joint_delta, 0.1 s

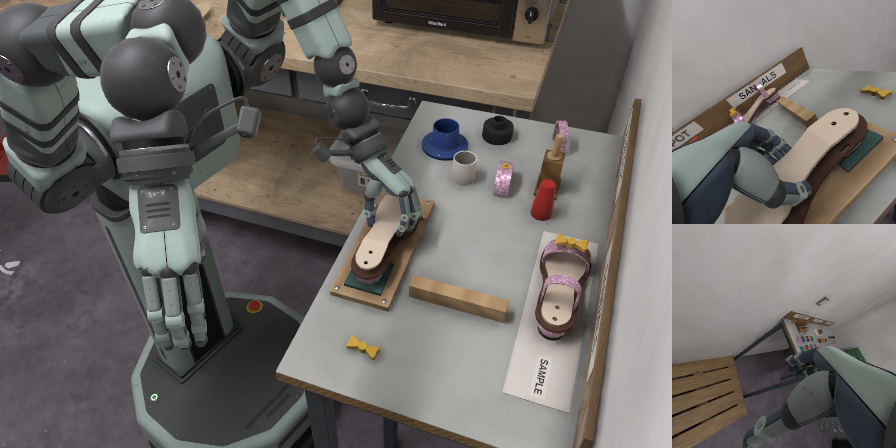R joints 157 2 16 59 72 -49 -19, 542 -294 1258, 0 0 -100, 72 -69 0, 81, tips 13 -10 103, 18 89 104, 3 90 105, -11 90 102. L joints 160 -6 6 136 -6 21 27, 461 114 972, 12 -34 -93, -98 -19 -6, 40, tips 13 -12 104, 18 -64 106, 3 -64 105, -11 -66 103. Torso joints 686. Base. Camera 906 -481 1721, -48 52 -71, 77 64 -6

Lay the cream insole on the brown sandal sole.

R501500500501500500500500 L489499499499500510499485t500492499i500505500m500502499r501501500 B500500500
